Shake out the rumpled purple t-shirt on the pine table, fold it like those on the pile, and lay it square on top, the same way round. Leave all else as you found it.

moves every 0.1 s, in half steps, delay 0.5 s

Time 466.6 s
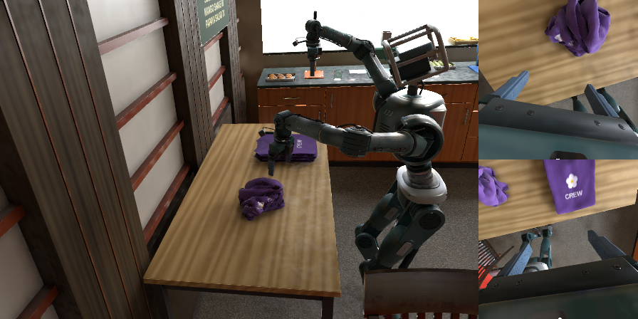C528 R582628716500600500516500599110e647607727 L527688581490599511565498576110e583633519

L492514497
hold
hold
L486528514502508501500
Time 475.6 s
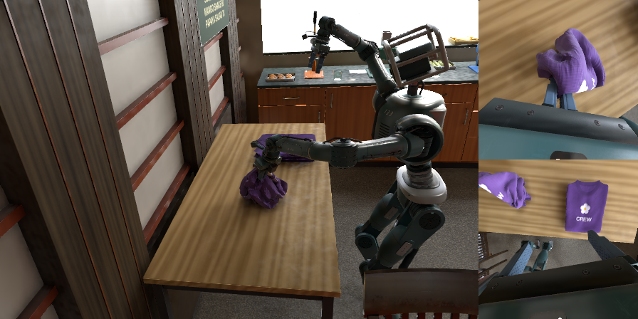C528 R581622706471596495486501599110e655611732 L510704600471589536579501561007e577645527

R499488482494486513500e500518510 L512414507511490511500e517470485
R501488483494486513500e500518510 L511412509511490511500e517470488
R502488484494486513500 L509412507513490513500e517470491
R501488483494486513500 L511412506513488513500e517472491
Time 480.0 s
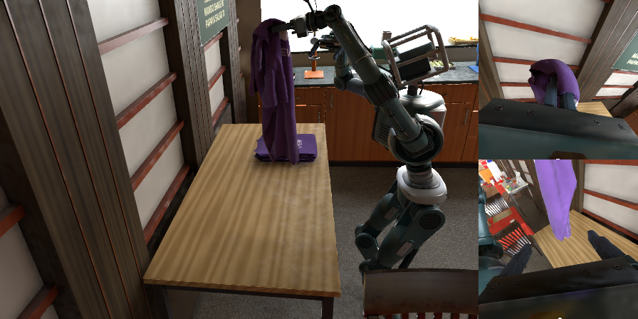C528 R585599673443543430422500563110e627646734 L527555604410517540541500591007e604595532

hold
hold
hold
hold
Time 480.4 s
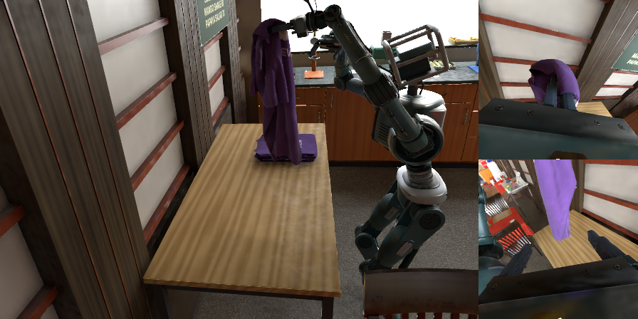C528 R585599673443543430422500563110e627646734 L527555604410517540541500591007e604595532

hold
hold
hold
hold
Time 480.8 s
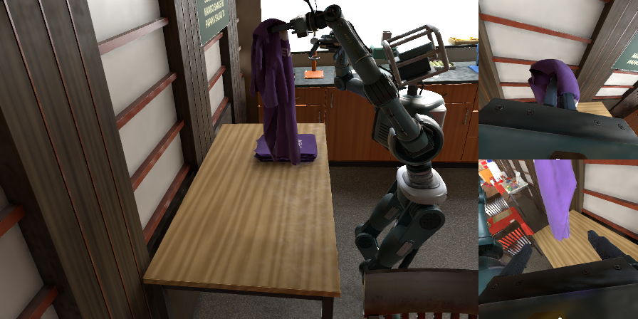C528 R585599673443543430422500563110e627646734 L527555604410517540541500591007e604595532

hold
hold
hold
hold
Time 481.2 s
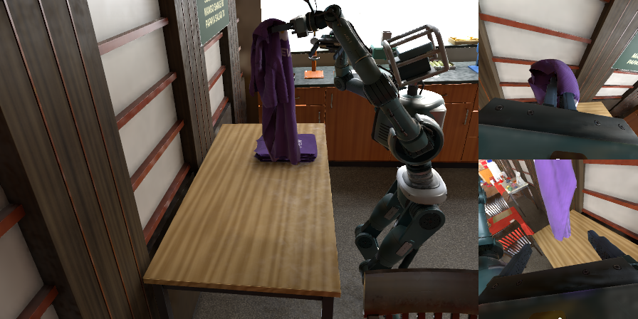C528 R585599673443543430422500563110e627646734 L527555604410517540541500591007e604595532

hold
R501506506504502498500 L478514480498500499500
R500512513508504493500 L455528460498502499500
R499514514509506492500 L444534451500504497500
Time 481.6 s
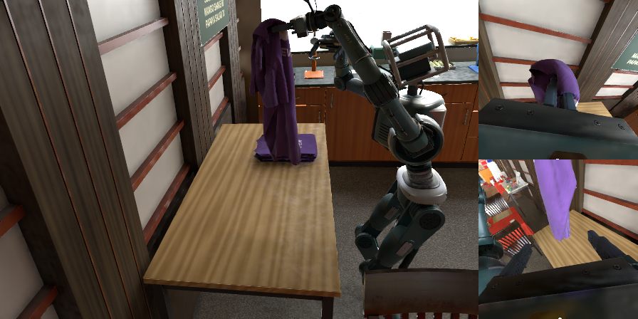C528 R585599673443543430422500563110e627646734 L527555604410517540541500591007e604595532

R499516514509506492500 L446532452500504497500
R499516517510506490500 L449532455500502497500
R499516517510506490500 L449532455500502497500
R499516514509508492500 L446534452497504498500
R499516514509508492500 L447532454497504498500e486522489
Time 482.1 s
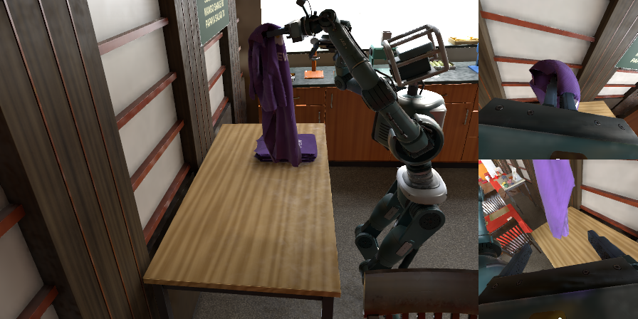C528 R585601675443547433424500565110e627646734 L521559598411518541542500591007e602598529

R500514516510506490500 L449532455500502497500e486520492
R500514516510506490500 L449530455500502497500e485522496
R499516514509506492500 L449532455500504497500e483522499
R499516514509506492500e513490506 L449532455
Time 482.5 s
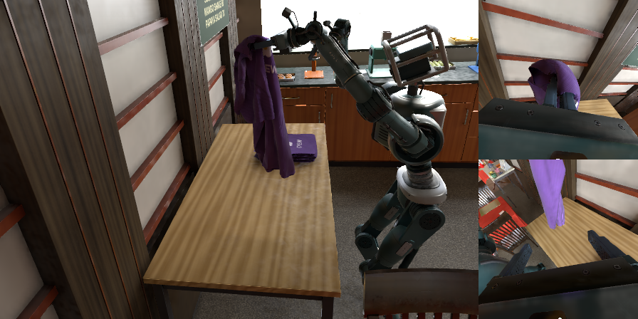C528 R585605679444556439427501568110e628644734 L509566588412521543544500590007e597604524

R500514516509506492500e513490506 L447532454498502499500
R502514517510506490500e513490506 L449534458497504498500
R498524519511508486500e519488508 L458548467497504495500
R494534521512510484500e519490508 L467562474495504491500
